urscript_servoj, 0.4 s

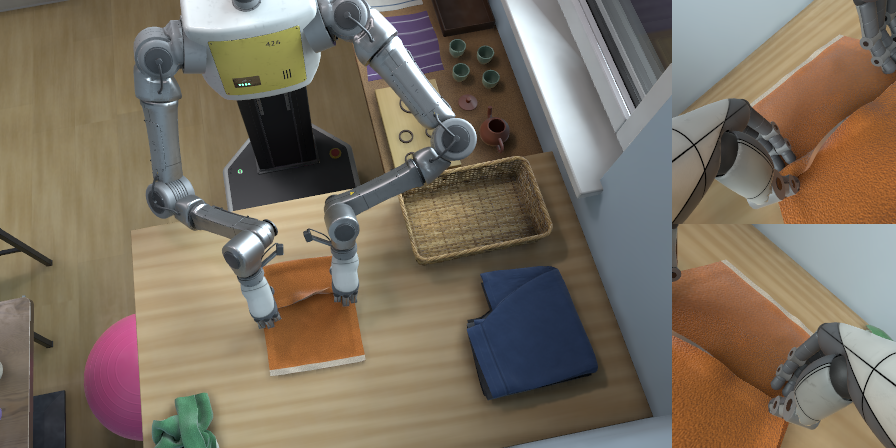R joints 33 18 -36 101 12 -88 43, 661 -99 25, -5 2 -100, 100 8 -4, 9, tips 16 38 135, 25 63 135, 6 63 136, -12 63 131. L joints 59 43 -79 109 30 -70 84, 642 89 25, -5 -2 -100, -100 9 4, 14, tips 16 -35 134, 25 -65 135, 7 -66 135, -11 -66 131. Torso joints 712. Base. Camera 1074 49 1534, -38 4 -92, 19 98 -4
servoj([0.5703, 0.3090, -0.6198, 1.7648, 0.2162, -1.5294, 0.7514]) # right
rq_move(234) # right
set_thumb([0.016, 0.038, 0.135]) # right
set_index([0.025, 0.063, 0.135]) # right
set_middle([0.006, 0.063, 0.136]) # right
set_ring([-0.012, 0.063, 0.131]) # right
servoj([1.0242, 0.7576, -1.3860, 1.9058, 0.5303, -1.2249, 1.4694]) # left
rq_move(221) # left
set_thumb([0.016, -0.035, 0.134]) # left
set_index([0.025, -0.065, 0.135]) # left
set_middle([0.007, -0.066, 0.135]) # left
set_ring([-0.011, -0.066, 0.131]) # left
set_torso([0.712])
set_base([0.000, 0.000, 0.0000])

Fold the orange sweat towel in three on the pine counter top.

servoj([0.5674, 0.3091, -0.6251, 1.7556, 0.1908, -1.4930, 0.7545]) # right
rq_move(220) # right
set_thumb([0.016, 0.036, 0.134]) # right
set_index([0.025, 0.065, 0.135]) # right
set_middle([0.006, 0.065, 0.136]) # right
set_ring([-0.012, 0.065, 0.131]) # right
servoj([1.0146, 0.7535, -1.3874, 1.8960, 0.4789, -1.2154, 1.4797]) # left
rq_move(203) # left
set_thumb([0.015, -0.031, 0.134]) # left
set_index([0.025, -0.069, 0.135]) # left
set_middle([0.006, -0.070, 0.135]) # left
set_ring([-0.011, -0.071, 0.131]) # left
set_base([0.000, 0.000, -0.0001])
